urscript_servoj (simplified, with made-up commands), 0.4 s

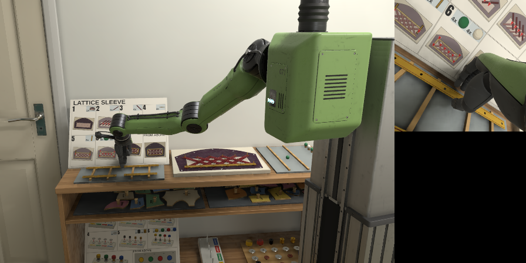R joints 26 45 50 -77 80, 434 -669 35, -2 -5 -100, -19 -98 5, 24, tips 15 28 125, 24 66 125, 7 66 125, -10 40 66. Torso joints 767. Base. Camera 542 708 548, -29 -92 -27, -95 30 0
servoj([0.4496, 0.7856, 0.8810, -1.3476, 1.3973])
rq_move(192)
set_thumb([0.015, 0.028, 0.125])
set_index([0.024, 0.066, 0.125])
set_middle([0.007, 0.066, 0.125])
set_ring([-0.010, 0.040, 0.066])
set_torso([0.767])
set_base([0.000, 0.000, 0.0000])

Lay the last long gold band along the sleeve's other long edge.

servoj([0.4636, 0.7733, 0.8215, -1.2944, 1.3971])
set_thumb([0.014, 0.028, 0.125])
set_ring([-0.010, 0.040, 0.065])
set_base([0.000, 0.000, 0.0001])
